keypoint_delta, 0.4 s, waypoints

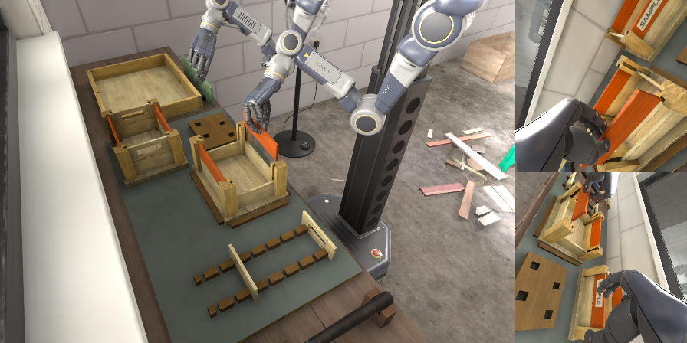R -202 522 1050, -41 91 -1, 3 0 -100, 61, tips 15 9 124, 24 84 126, 6 84 125, -10 40 66, -22 39 60. L 2 556 777, 15 92 -36, 90 3 44, 3, tips 15 -38 124, 24 -56 125, 6 -55 125, -10 -43 56, -22 -42 51. Base. Camera 1550, -1 68 73, 100 1 0

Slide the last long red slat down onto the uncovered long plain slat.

R500500500500500496499500505t500500500i500500500m500499500r500499500l500500500 L500510500496499498504499502t500487495i499506497m500508496r500500500l500500500
